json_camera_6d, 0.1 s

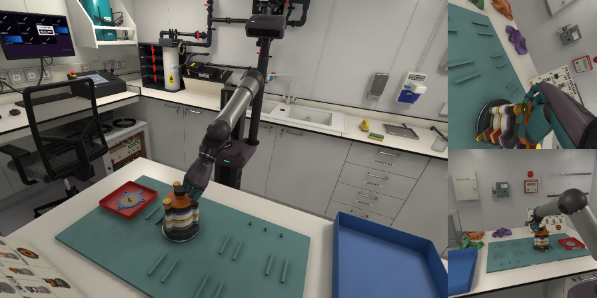R -101 165 730, -39 78 48, -14 47 -87, 10, tips 18 30 106, 18 64 108, 7 45 63, -10 41 57, -22 42 51. Base. Camera 661, 6 -88 -47
{"arm": {"position": [-0.101, 0.165, 0.730], "rotation": [0.908, 0.411, 0.073, -0.141, 0.467, -0.873], "gripper": 0.010, "thumb": [0.018, 0.030, 0.106], "index": [0.018, 0.064, 0.108], "middle": [0.007, 0.045, 0.063], "ring": [-0.010, 0.041, 0.057], "little": [-0.022, 0.042, 0.051]}, "base": [0.000, 0.000, 0.000]}

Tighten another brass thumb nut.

{"arm": {"position": [-0.100, 0.165, 0.730], "rotation": [0.854, 0.509, -0.110, -0.359, 0.421, -0.833], "gripper": 0.000, "thumb": [0.021, 0.055, 0.092], "index": [0.024, 0.038, 0.090], "middle": [0.007, 0.045, 0.062], "ring": [-0.011, 0.042, 0.057], "little": [-0.021, 0.041, 0.052]}, "base": [0.000, 0.000, 0.000]}
